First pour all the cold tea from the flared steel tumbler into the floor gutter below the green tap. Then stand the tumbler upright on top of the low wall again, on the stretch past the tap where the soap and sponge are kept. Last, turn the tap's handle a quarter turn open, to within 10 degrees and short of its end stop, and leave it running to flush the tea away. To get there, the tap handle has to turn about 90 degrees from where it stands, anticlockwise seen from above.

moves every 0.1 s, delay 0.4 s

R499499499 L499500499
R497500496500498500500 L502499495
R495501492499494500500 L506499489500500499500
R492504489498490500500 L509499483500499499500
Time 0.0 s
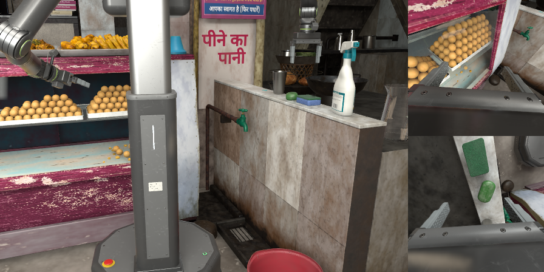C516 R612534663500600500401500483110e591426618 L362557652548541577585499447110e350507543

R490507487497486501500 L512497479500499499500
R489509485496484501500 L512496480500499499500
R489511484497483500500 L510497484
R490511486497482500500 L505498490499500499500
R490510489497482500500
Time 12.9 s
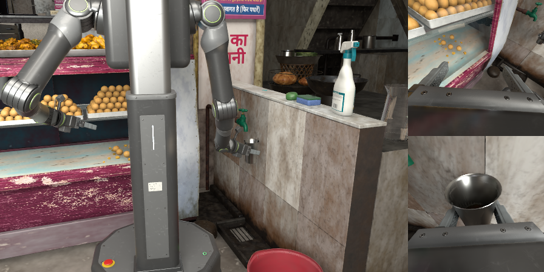C516 R563644685576535555559500419063e520573604 L369601641548542577586496449110e357548534

R500519499e500520499 L501518499e500520499
R500520499e500520500 L500520499e501520500
R501519499e500520500 L500520500e500520500
R500518500e500520499 L500518500e500520500
R500519500e500520500 L500519499e500520500
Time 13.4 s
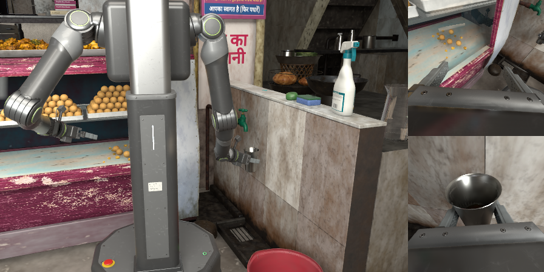C516 R563657684576535555559500419063e520584604 L369613641548541577586496449110e357559534

R500519499e500520500 L500519499e500519499
R500519500e500520500 L500519500e501520500
R500519499e500520500 L500519500e501520500
R500518500e500519499 L500518499e500519499
R500519499e500520500 L500519499e501520500
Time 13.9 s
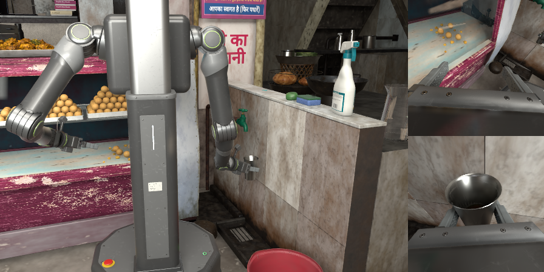C516 R563668684576535555559500419063e520595604 L369625641548542577586496449110e357570534

R500519500e500520500 L500519499e501520500
R500519500e500520500 L501519500e501520500
R500519500e500520500 L500519500e501520500
R501519499e500520500 L500519500e500520500
R500518500e500520499 L500519499e500520500
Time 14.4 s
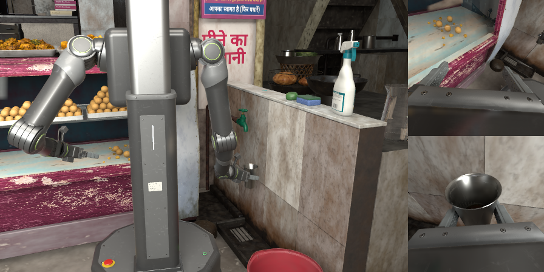C516 R563678684576535555559500419063e520606604 L369634641548542577586496449110e357581534

R500518499e500520499 L500519499e500520499
R500518499e500520499 L500518499e500519499
R500517500e501519498 L500516500e499518499
R500514500e501519496 L500514500e498517498
R500510500e501516496 L500511499e498514498
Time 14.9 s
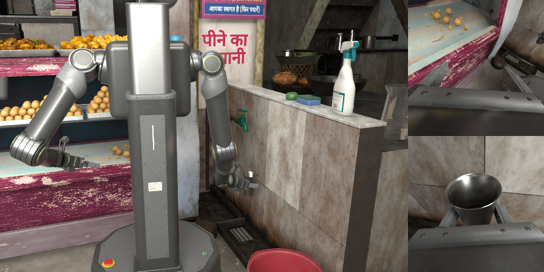C516 R563690684576535555559500419063e520617604 L369647641548541577586496449110e357592534

R500507500e501510498 L500507499e500509499
R501504500e500505501 L500504500e501505500
R501502499
hold
hold
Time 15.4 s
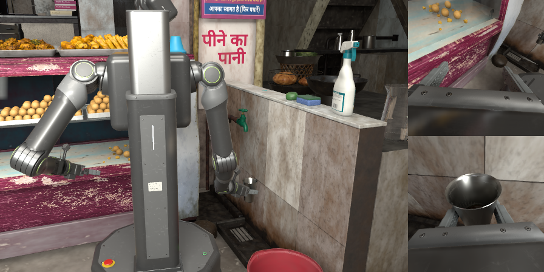C516 R563698685576535555559500419063e521628602 L369655641548541577586496449110e356602533

hold
hold
R500503500 L501503499
R500509500e500509500 L501509499e501509500
R499515500e500518498 L500516500e500517499
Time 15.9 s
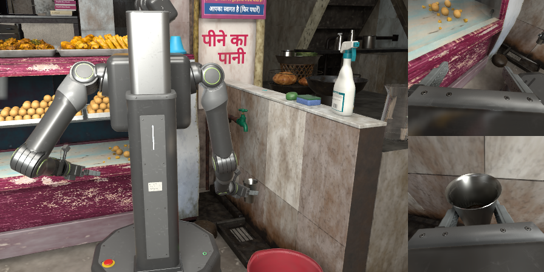C516 R563698684576535555559500419063e521629602 L369655641548542577586496449110e356603533

R500521500e499521500 L500521500e501522500
R500524500e499521505 L500524500e503523501
R500524500e499520504 L500523500e502522501
R500521499e500520501 L500520499e501520500
R500518499e500520499 L500518499e500519499
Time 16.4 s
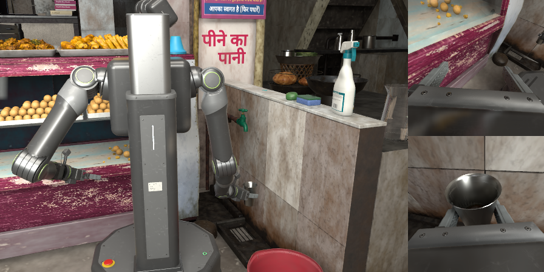C516 R563703684576535555559500419063e521632602 L369660641548542577586496449110e356607533

R500518499e500520499 L500519499e500520500
R500518500e500520499 L500519500e500520500
R500519500e500520500 L500519500e500520500
R500518500e500520499 L500517500e500519499
R500513500e501519494 L500513499e497516498
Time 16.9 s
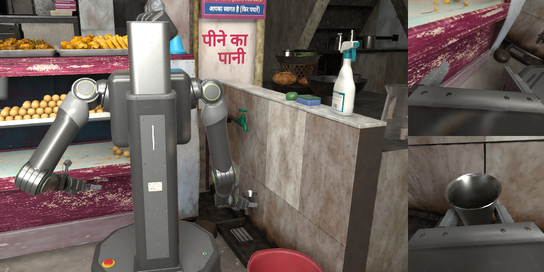C516 R563716684576535555559500419063e520644604 L369673641548541577586496449110e357619534

Re501511495 L500506499
hold
hold
hold
hold
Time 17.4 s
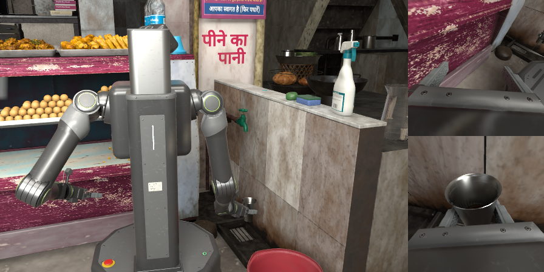C516 R563725684576535555559500419063e521655602 L369682641548542577586496449110e356629533

R502501499498502498500
R504502498496505497500
R506502498493507496500
R508503497491509495500
R509504497490510495500
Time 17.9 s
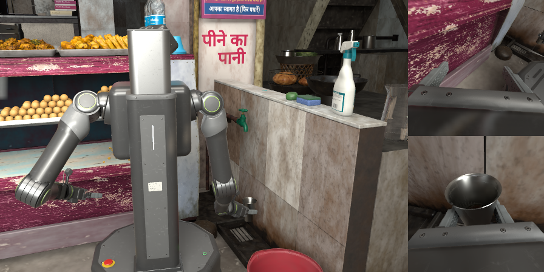C516 R563725684576534555558499419063e521655602 L369682641548542577586496449110e356630533

R510505496490510495500
R510504496490510496500
R509504496490510497500
R506503497489510497500
R504501497488508497500
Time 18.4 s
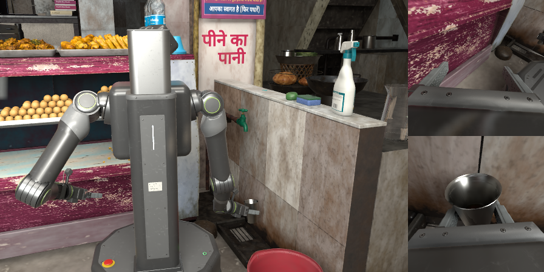C516 R566727683585535539546484413063e519656611 L369682641548542577586496449110e356630533

R502500498481501497500
R501500499474494496500
R500499500472490496500
R500499500473490496500
R500500499477491497500
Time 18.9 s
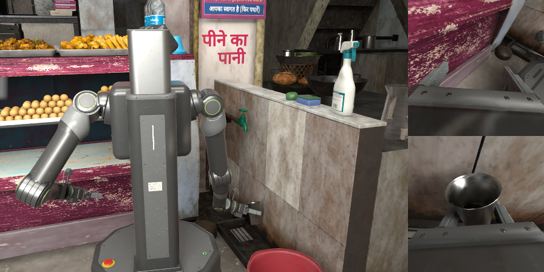C516 R571729681593534514528459413063e517654627 L369682641548542577586496449110e356630533

R500500500481492498500
R500499500485494498500
R500499500487495498500
R500499500489496498500
R500500500490496498500
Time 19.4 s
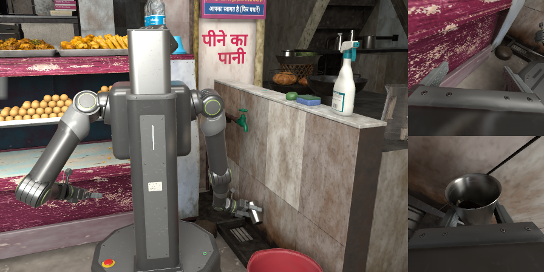C516 R571729681593535513536422449063e517654628 L369682641548542577586496449110e356630533

R500500500490496499500
R500499500489496499500
R500499500490496498500
R500499500490496498500
R500500500490497499500
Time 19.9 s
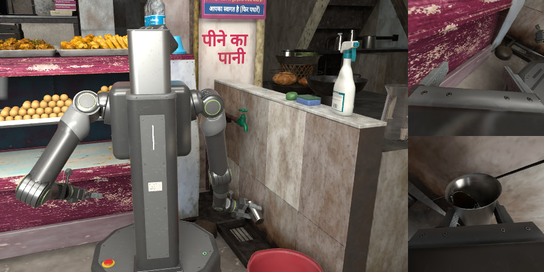C516 R571729681593534513537411473063e517654628 L369682641548542577586496449110e356630533

R500500499490497499500
R500499500490496498500
R500499499490496498500
R500499500489496499500
R500500500489496499500
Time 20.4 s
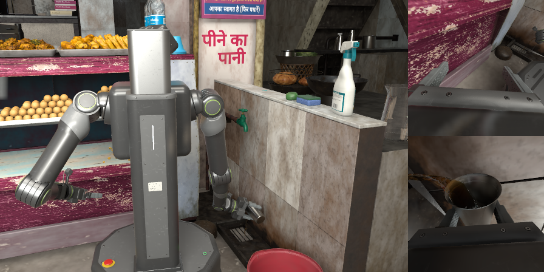C516 R571729681593535513536407494063e517654628 L369682641548542577586496449110e356630533

R500500500490496498500
R500499500489496498500
R500499500487495498500
R500500499486495498500
R500500499487495498500
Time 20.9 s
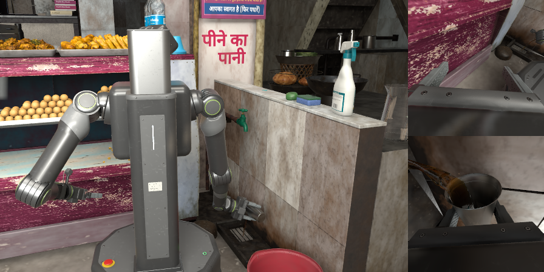C516 R571729681593534513532407516063e518654628 L369682641548542577586496449110e356630533

R500499500489496499500
R500499500493498499500
hold
hold
hold
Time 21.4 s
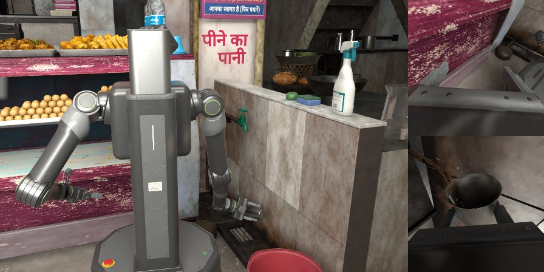C516 R571729681593534513527412539062e517654628 L369682641548542577586496449110e356630533

R500500500
hold
hold
R500499500510503502500
R500499500522508504500
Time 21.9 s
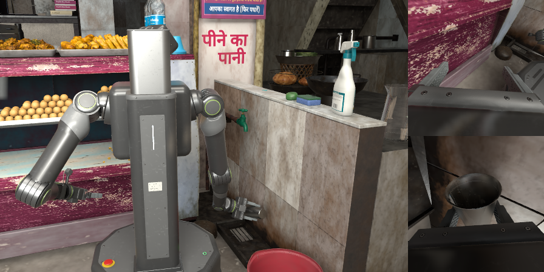C516 R571729681593534512525414545062e517654628 L369682641548542577586496449110e356630533

R500500499533512505500
R500500500542515506500
R500500500547517506500
R500499500549518507500
R500499500549518507500
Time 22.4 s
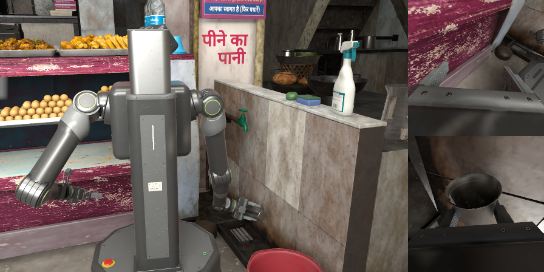C516 R571729681593535513532408522062e518654628 L369682641548542577586496449110e356630533

R501500499549519507500
R500500500548518507500
R500499500545517507500
R500499500538514506500
R500500499528510504500
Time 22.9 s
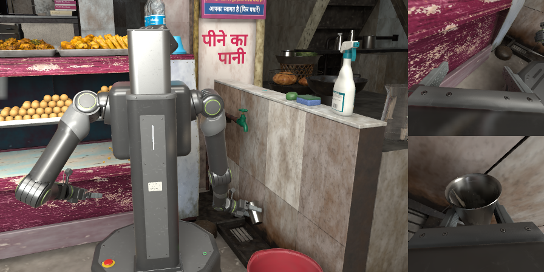C516 R571729681593534513533435432062e517654628 L369682641548542577586496449110e356630533

R500500499515505502500
hold
hold
hold
R500498500 L500497500
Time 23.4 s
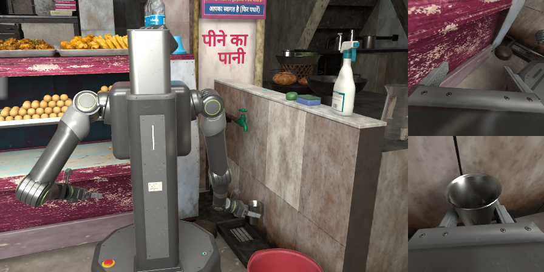C516 R571729681593534513515498401062e517654628 L369682641548542577586496449110e356630533

R500494500e500495501 L500494500e501495500
R501490500e500490502 L501491499e502491500
R500487500e500487502 L501487499e502488500
R500484500e500484501 L500484500e501485500
R500481499e500481501 L500481500e500481500
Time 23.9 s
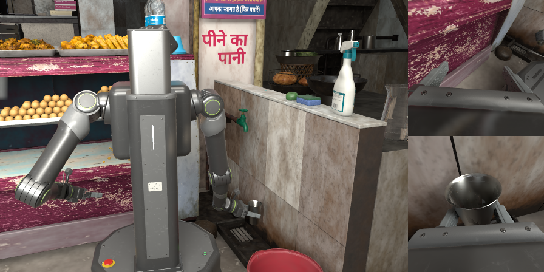C516 R571729681593534513514500401062e518654627 L369682641548541577586496449110e356629533

R500478499e500480499 L500478500e500479500
R500475500e501480495 L500475500e498477499
R500473500e502481493 L500473499e497476498
R500477499e501480497 L500477499e499478499
R500479500e500480500 L500479500e501480500
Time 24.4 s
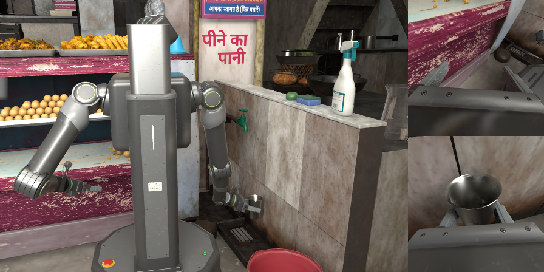C516 R571720681593534513514500401062e518646627 L369673641548542577586496449110e356622533

R500479500e500480500 L501479500e501480500
R500479500e500480500 L501478499e501480500
R501481499e500480502 L500481499e501481500
R500480500e500480501 L500480500e501481500
R500480500e500480501 L500480500e501481500
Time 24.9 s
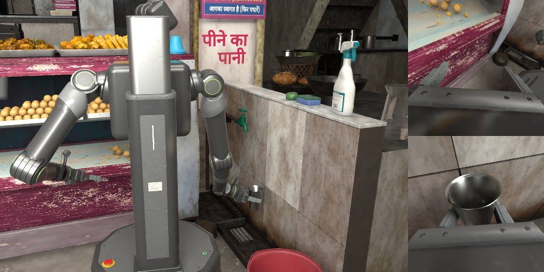C516 R571706681593534513514499401062e518635625 L369659641548542577586496449110e355609533

R500479499e500480500 L500479499e500480500
R500479500e500479501 L500480499e501480500
R500479500e500479501 L500479499e501480500
R500479500e500479501 L501479500e501480500
R500478499e500480500 L501478500e500480500
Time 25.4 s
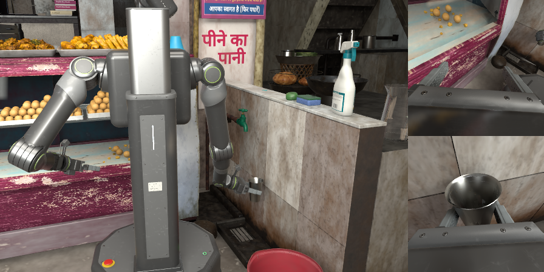C516 R571696681593534513514499401062e518623625 L369649641548542577586496449110e355598533

R500479499e500479501 L500479500e500480500
R500479499e500479501 L500479499e500479500
R500478500e500479500 L500478499e500479499
R500479500e500479501 L500478499e500480500
R501479500e500480501 L500479500e500480500
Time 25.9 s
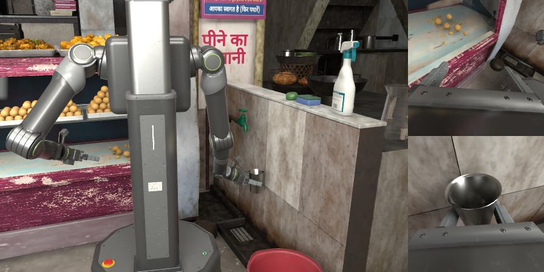C516 R571683681593534513514500401062e518612625 L369636641548542577586496449110e355586533

R500480500e500480502 L500480500e501481500
R500480499e500480501 L500480500e501481500
R500479499e500480501 L501479499e501480500
R501478500e500479500 L501478499e501479499
R501479500e500479501 L500479499e501480500
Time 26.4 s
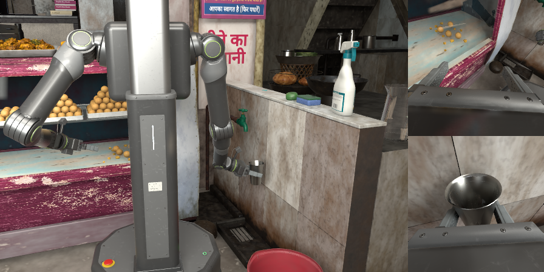C516 R571672681593534513514499401062e518600625 L369625641548542577586496449110e355574533

R500479500e500479501 L500479499e500480500
R500479499e499479501 L500479500e501480500
R500479499e499479501 L500479500e501480500
R500479500e500479501 L500479499e500480500
R500479500e500480501 L501479499e501480500
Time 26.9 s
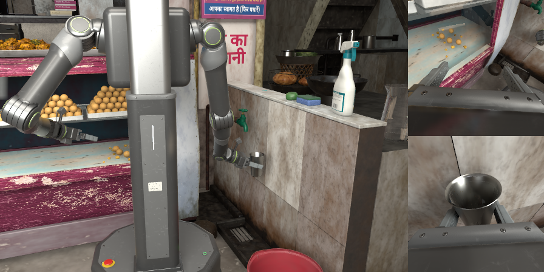C516 R571661681593534513514499401062e518588625 L369614641548542577586496449110e355563533

R500480500e499479502 L501480499e501481500
R500483499e498479506 L500482500e502482501
R500486499e497480509 L500486500e503484502
R500489499e499486506 L500489499e502489501
R500493500e500493501 L500493499e500493500
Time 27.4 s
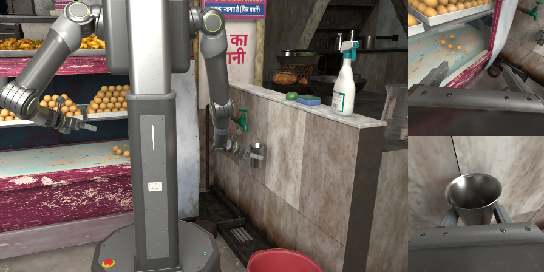C516 R571649681593534513514499401062e518577625 L369602641548542577586496449110e355551533

hold
hold
hold
R501499499
hold
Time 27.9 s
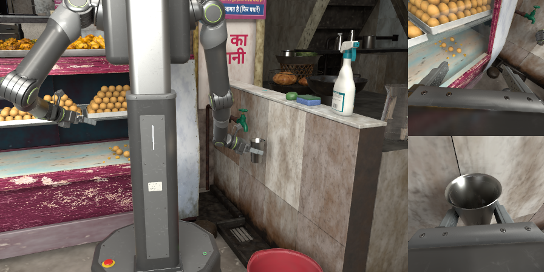C516 R571643681593534513514499401062e517568628 L369596641548542577586496449110e356544533

R500498499
R499490500501499500500
R499479501501497500500
R498467501500495500500
R497457502500493500500
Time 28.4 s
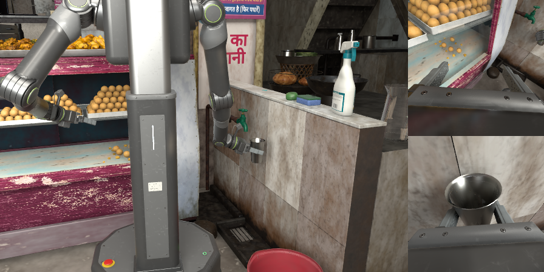C516 R571643681593534513514500401062e517568628 L369596641548542577586496449110e356544533

R497451502500492499500
R497449502500492499500 L500499500
R496449503501492499500
R496448503501492499500
R497448503500492500500
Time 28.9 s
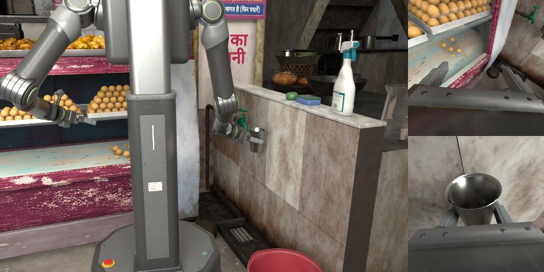C516 R569630682591535520521500402062e521569610 L369596641548541577586496449110e356544533

R497448503500492500500
R496449503501492499500
R496449503501492499500
R496449503500492500500
R496449503500492500500
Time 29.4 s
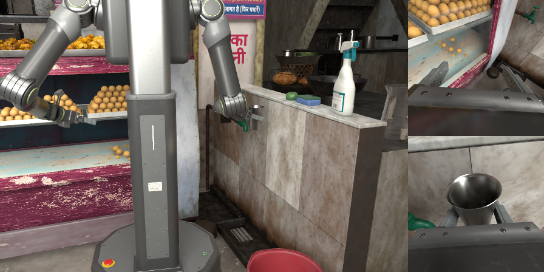C516 R567601683587535534536500407062e527567594 L369596641548541577586496449110e356544533

R498450503500492499500
R501450505501492499500
R511457511501493500500
R524468517500494500500
R534482521500495500500
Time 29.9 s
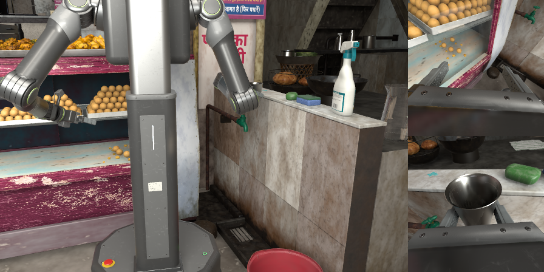C516 R564570685580535548552500414062e537563589 L369596641548541577586496449110e356544533

R538495522500497500500
R539501522500498500500
R538504521500498500500
R532510517500498500500
R525516513
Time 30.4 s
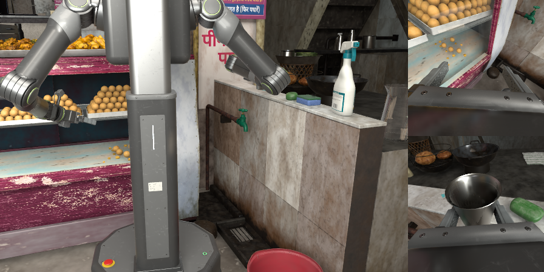C516 R576553693574534558562500421062e567545597 L369596641548542577586496449110e356544533

R514518507
R504516502
R499508499
hold
R499501499
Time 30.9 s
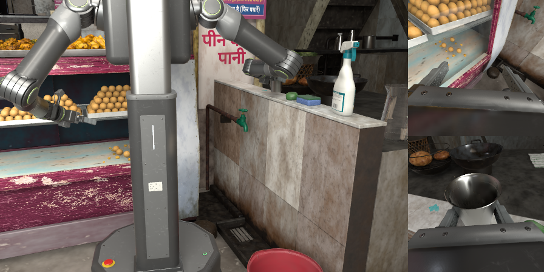C516 R594559703572534560564500423062e579531602 L369596641548542577586496449110e356544533

hold
R500501499500500500530
hold
hold
hold
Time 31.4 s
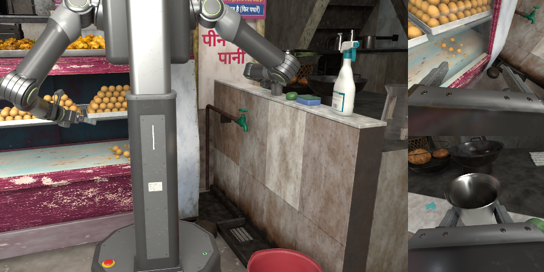C516 R594562703572534560564500423062e577534602 L369596641548542577586496449110e356544533

hold
hold
hold
hold
R498499499
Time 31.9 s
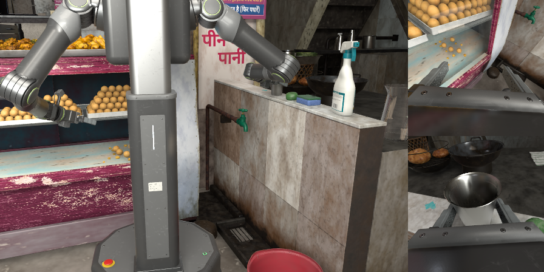C516 R594563703572534560564500423085e577534602 L369596641548542577586496449110e356544533

R492498493
R484498486
R475498478
R470498474
R474498477
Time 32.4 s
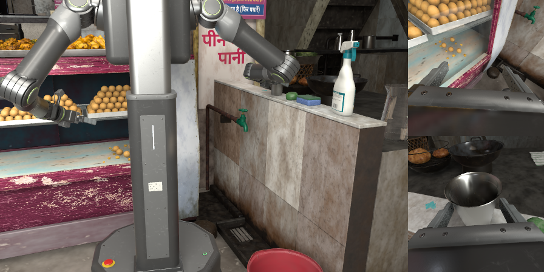C516 R593563703572534560564500423092e577534602 L369596641548542577586496449110e356544533

R481498483
R490498491
hold
hold
R494506503499503501460
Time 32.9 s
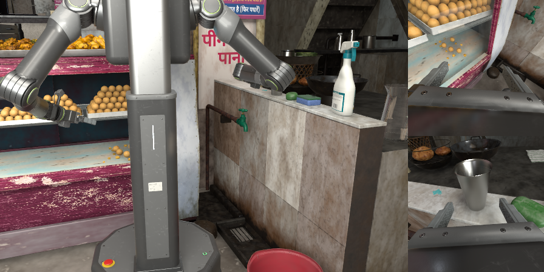C516 R581562693572534560564500423092e570541593 L369596641548542577586496449110e356544533

R485511507498507503460
R477517511498511504460
R471522514497514505500
R468524515496516506460
R468524516496516507469
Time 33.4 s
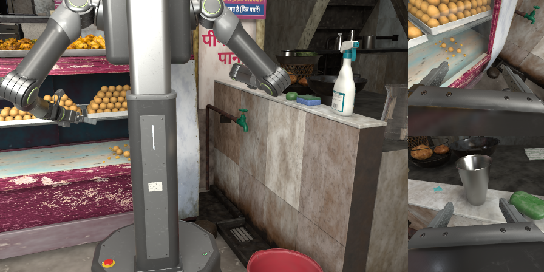C516 R577564691574536557561500421092e566545592 L369596641548542577586496449110e356544533

R472522516497516508500
R477520516498516508500
R481518516498516508500
R485516516498516508500
R488515517499515509500
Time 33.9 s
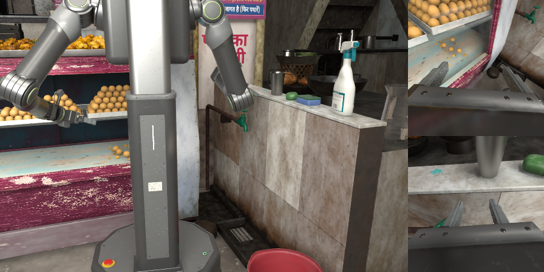C516 R561576700582548532537500407052e536565611 L369596641548542577586496449110e356544533

R491514517499515510500
R494512518500515510500
R496510519501515510500
R497510519501515510500
R498510519501515510500
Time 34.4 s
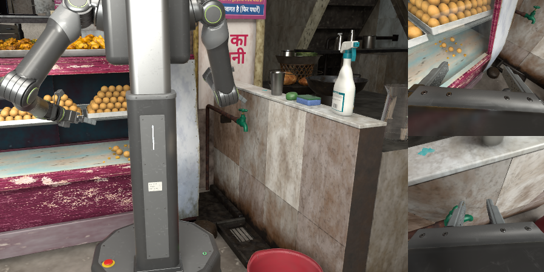C516 R552586710579561506507500400042e524565634 L369596641548542577586496449110e356544533

R499510519502515510500
R500510519503515509500
R503515514503513508500
R507518508503511506500
R509518501502507504500
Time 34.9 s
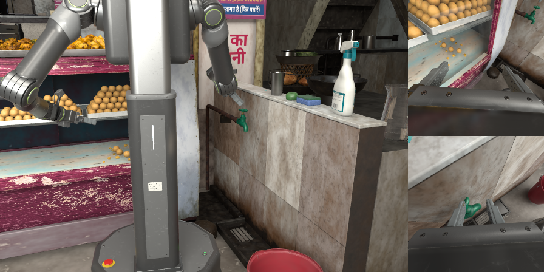C516 R550592720566573486480500402042e524555655 L369596641548542577586496449110e356544533

R509514497501503501500
R505507497
R501501499500500500500
hold
hold
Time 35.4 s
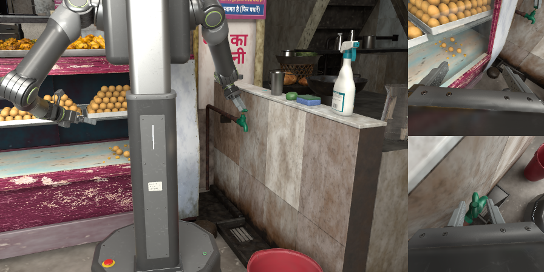C516 R553601726552582476458500409042e526546667 L369596641548542577586496449110e356544533

hold
hold
hold
hold
hold
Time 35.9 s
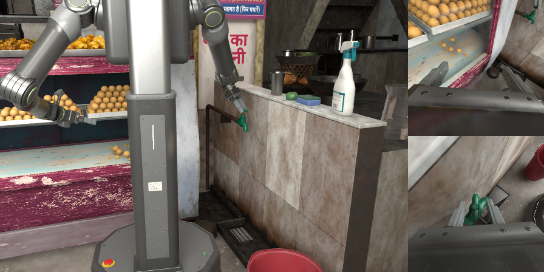C516 R553602726552582475457500410042e526546667 L369596641548542577586496449110e356544533

R500500499500500500460
R500500499500500500460
R500500500500500500460
R501500500500499500500
R501499499500496500500
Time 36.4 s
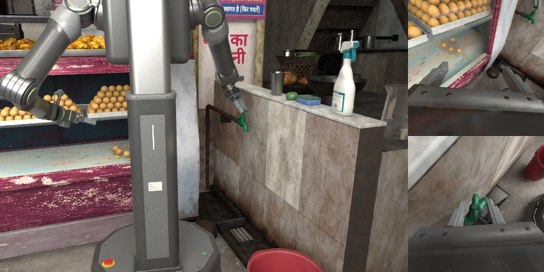C516 R553602726552582475458500409042e526546667 L369596641548542577586496449110e356544533

R500499499500493500474
R500499499500489500500
R500499499500484500500
R500499499500482500500
R500499500500481500500
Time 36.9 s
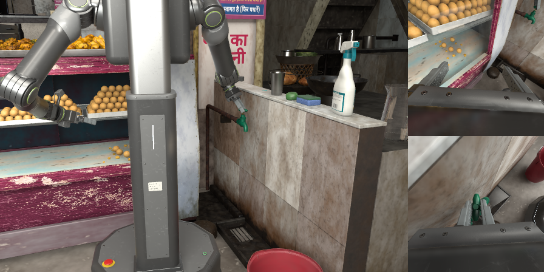C516 R554603726553582477460500408017e526546666 L369596641548542577586496449110e356544533

R500499500501481500500
R500499500501481500500
R500499500501480500500
R500499500501480501500
R500499500501481501500
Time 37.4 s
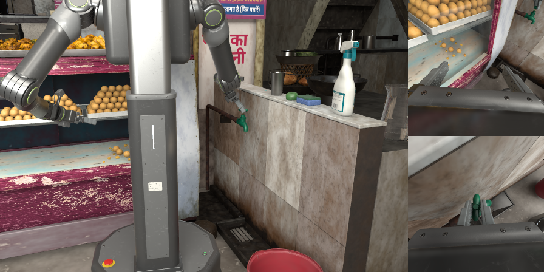C516 R554603726557582493489499401017e528552658 L369596641548542577586496449110e356544533

R500499500501481501500
R499499500501480501500
R499499500501480501500
R499499500501481501500
R499499500501481501500
